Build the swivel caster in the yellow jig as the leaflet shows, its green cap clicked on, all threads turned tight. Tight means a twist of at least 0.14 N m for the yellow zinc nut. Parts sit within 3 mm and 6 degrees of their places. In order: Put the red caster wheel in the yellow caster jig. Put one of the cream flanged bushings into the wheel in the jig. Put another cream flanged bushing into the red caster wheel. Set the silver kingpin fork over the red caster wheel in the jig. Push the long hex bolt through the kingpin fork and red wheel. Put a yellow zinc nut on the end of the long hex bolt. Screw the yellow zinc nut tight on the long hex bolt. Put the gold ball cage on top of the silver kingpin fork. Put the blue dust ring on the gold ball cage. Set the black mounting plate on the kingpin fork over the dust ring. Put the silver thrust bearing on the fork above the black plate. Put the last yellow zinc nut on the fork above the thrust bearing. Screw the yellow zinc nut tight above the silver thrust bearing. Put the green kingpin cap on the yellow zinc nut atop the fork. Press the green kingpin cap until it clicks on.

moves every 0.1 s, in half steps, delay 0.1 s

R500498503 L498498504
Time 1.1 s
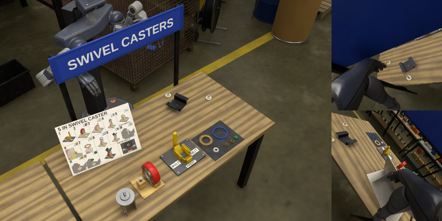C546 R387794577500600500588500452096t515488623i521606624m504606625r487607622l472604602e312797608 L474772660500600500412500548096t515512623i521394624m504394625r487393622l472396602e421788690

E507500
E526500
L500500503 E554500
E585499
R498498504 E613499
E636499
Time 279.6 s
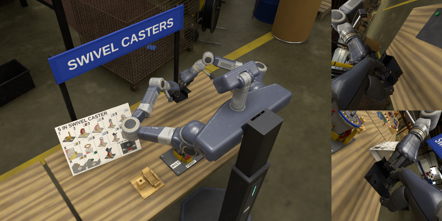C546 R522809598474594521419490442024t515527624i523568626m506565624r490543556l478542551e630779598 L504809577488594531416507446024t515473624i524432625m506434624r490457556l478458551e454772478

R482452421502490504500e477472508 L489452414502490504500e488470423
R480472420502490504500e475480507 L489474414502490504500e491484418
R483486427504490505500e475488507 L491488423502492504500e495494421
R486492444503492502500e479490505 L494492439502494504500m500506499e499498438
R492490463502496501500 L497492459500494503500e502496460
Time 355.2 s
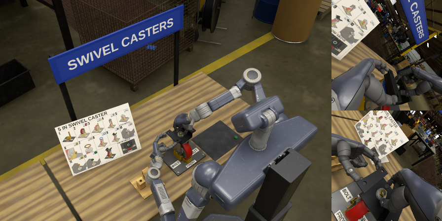C546 R516820516501600501403500526015t514525624i515568625m506543571r490540563l478539556e610754546 L500820503577500564564490423069t515496624i524411625m507411625r490460566l479461559e504834377

R499498502499426502500m500500502r500500502
R502500501500428500500m500500502r500500502
R500498500500424500500l501500502e500586510
R501498498500418500500e476622503
R501500498500412500500e452622491
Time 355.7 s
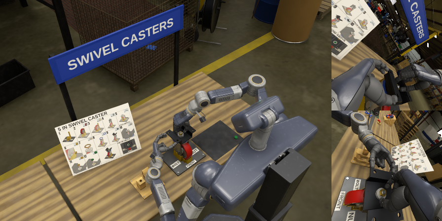C546 R515820517500600500407500463016t515525624i515569625m506543574r490540566l479539558e612776548 L500821503577500564564490424069t515496624i524411625m507411625r490460566l479461559e503834377

R503506500503404500500l500500501
R502508497503394500500 Li500500501
R501504496500418500500
R501502498500464500500
R504500501502492501500
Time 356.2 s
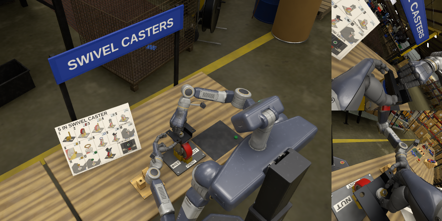C546 R515821516500600500462500407016t515525624i515569625m506543574r490540566l478539560e596786544 L500821503577500564564490423070t515496624i524411626m507411625r490460566l479461559e503834377

R504498501
Ri500499500
Rt500504500i500495500
Li500500499
Ri500495500
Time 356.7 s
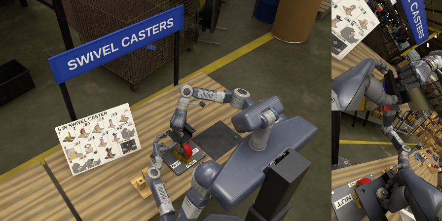C546 R515821516500600500463500407014t515526624i515566626m506543574r490540566l478539560e596786544 L500820503577500564564490424070t515496624i524411626m507411625r490460566l479461559e503834377

Rt500503500i501494500
Rt500503500i501494500
Ri500499500
Rt500503500
Rt500501500i501494499 Li500500501
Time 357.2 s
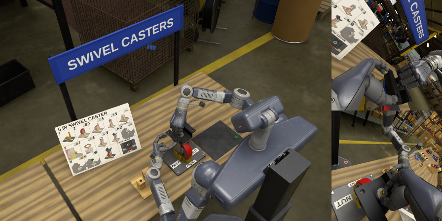C546 R515821516500600500463500407008t515531624i515563626m506543574r490540566l478539560e596786544 L500820503577500564564490423070t515496624i524411625m507411625r490460566l479461559e503834377

Rt500506499i501488497m500500498r500501499l501500499
Rt501510497i503483495m500500497r500500497l501500497
R503500502500530500500t501511497m500500497
R505500503501578498500m500500497r500500497e566502517
R508500503500600500500m500500497r500500497l501501497
R508500503500598503500i501486495m500500497e569484514
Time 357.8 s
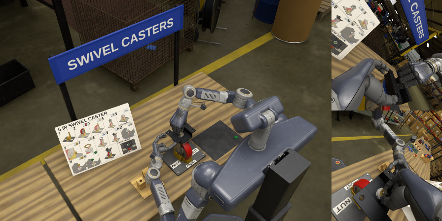C546 R515821516500600501425501434006t515531624i517561626m506543570r490540562l479539556e607786547 L500820503577500564564490423070t515496624i524411626m507411625r490460566l479461559e504834377

R506500502500592500500m500500497r500500497e546466510
R504500501500588500500t502511497m500500497r500500497l500500498e527470507
R504500501500586500500
R506500499500586500500m500500497r500501497l500500498
R504500498502586501500
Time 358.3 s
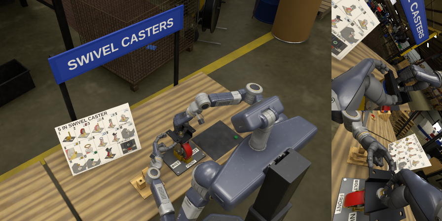C546 R516821517501600500400501503006t516531624i516561626m506544566r490540559l479540553e612777548 L500820503577500564564490423070t515496624i524411626m507411625r490460566l479461559e504834378

R504500498502588501500
R502500497500596500500m500501498r499501499l500501499
R501500498499608502500e399484474
R501500498499616502500e389486459
R502500497500616500500r500502499l500501499e390456448
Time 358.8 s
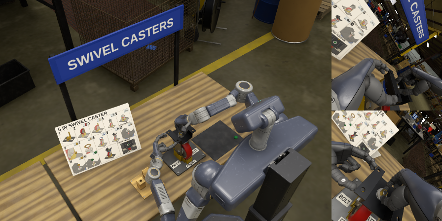C546 R516821517500600500443500582007t515530624i516560626m507545563r490541557l478541551e590773543 L500820503577500564564490423070t515496624i524411626m507411625r490460566l479461559e503834378

R501500496501616498500e400420437
R500500497501616498500i502488496e413412429
R500498497500586500500t502506498i501494498r500499500e444434444
R500496497499540502500t501500500i500501500l500499501e477460470
R500494500497480500500t501498500i500501500e512462496
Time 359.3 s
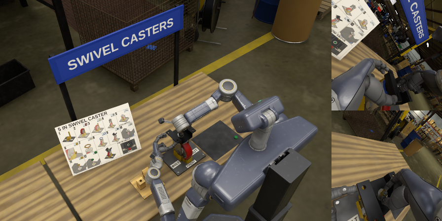C546 R516821516500600502532498595007t514530624i516561626m507545563r490542556l478542551e572755529 L500821503577500564564490423070t515496624i524411626m507411625r490460566l479461559e503834378

R502494501497422500500t501497500i500502500
R504494501498392499500t501496500i500503500
R506496499498384499500t500494500i499508500m500500502r500499502l501500502
R503500500498384499500m500500504r500499506l501498503e602496549
R501500498500384500500t500499500m500499504l501499505
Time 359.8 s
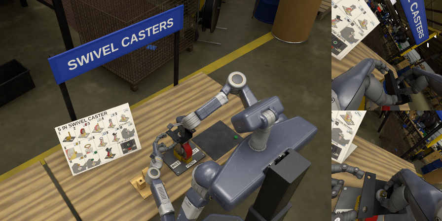C546 R516820517501600500453500588016t514524624i515566626m507545564r490541557l478541552e592750539 L500820503577500564564490423070t515496624i524411626m507411625r490460566l479461559e503834377

R502498497499394502500m500499507l500499503e601516537
R501498498499410502500m500500505r500500502l500500502
R500498500499420502500m500501504r500500502l500500502
R500500500497424500500i500499499m500500502r500500502
R500498500497426500500m500500502r500500502
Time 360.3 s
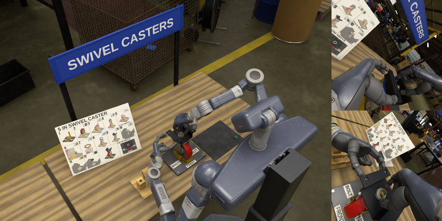C546 R516820517501600501401500517018t514524624i515570626m507544571r490541563l478539557e612757547 L500820503577500564564490424070t515496624i524411626m507411625r490460566l479461559e504834377

R500498500500428500500i500499500r500500502l501500502
R501498498500424500500m500500502r500500502e496592509
R501498498500418500500e474628502
R501502498500412500500t500502500i500497500e449620489
R503506500501400498500t500505500i500494500
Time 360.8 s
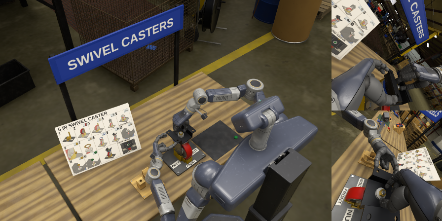C546 R515820517500600500415500447017t514524624i515569626m507544574r490541566l479539559e609783547 L500821503577500564564490424070t515496624i524411626m507411625r490460566l479461559e503834377

R501506498503392500500i500494500
R500504497502424501500t500504500i500494500
Rt500504500i500499499
R506500502502534501500e530502509
R506500502502586501500t500504500e572502519
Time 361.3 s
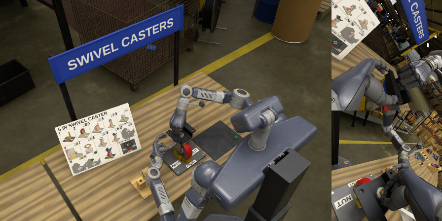C546 R515821516500600501452501412008t515531624i515564625m507544574r490541566l479539559e599786545 L500821503577499564564490423070t515496624i524411626m507411625r490460566l479461559e504834377

R507500500500602500500t501502499i501495499
R504498498499598502500t501506498i501490498m500500498r500500498l500500499e560478512
R501498498500592503500t502510496i502486496m500500497r500500497l500500497
R501498498500586503500t501511497m500500497l501500497
R503498500499584502500t502511497m500500497r500500497e499474502
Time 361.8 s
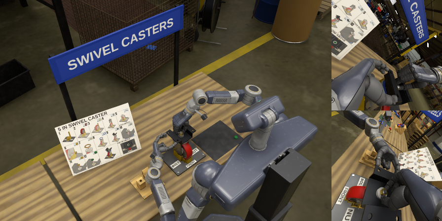C546 R516821517500600501403501475006t514532624i515562625m507544572r490541564l479539557e614780548 L500820503577500564564490423070t515496624i524411626m507411625r490460566l479461559e504834377

R503498500500584500500t503509498i502490498m500500497r500500497l501501498
R502500497500586500500t503505499i501494499m500500497l500500498
R502500497500590500500t503507498i501492498m500500497r500500497l500500498
R501500498500600500500t503509497i501491497m500500497l500500498
R500500497500610500500t503511497i501490497m500500497r500501497l500501498e392480469
